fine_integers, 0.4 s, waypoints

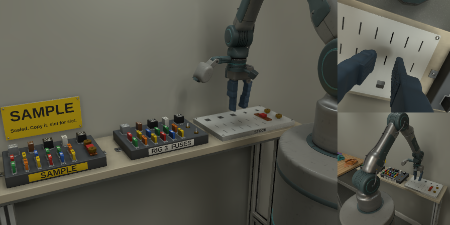R 529 -163 70, 0 3 -100, 19 98 3, 29. Base. Camera -322 745 489, 76 -56 -34, -59 -80 -2
52922,-16325,7031,-2959,-31223,-519,2918,0,0,0

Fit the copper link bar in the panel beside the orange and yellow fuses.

52110,-25922,5952,-2919,-31286,-682,2918,-2,-7,-2
